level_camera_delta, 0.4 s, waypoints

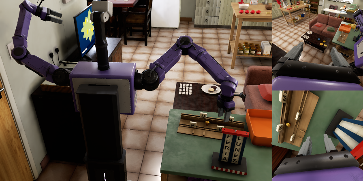R 462 925 1215, 0 100 0, 33 0 -94, 42. L -517 496 1768, 86 43 26, 23 13 -96, 94. Base. Camera 1148, -2 52 86, 100 3 0

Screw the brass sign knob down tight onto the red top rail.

R487576613500441500500 L500500500500500500500 B500500500
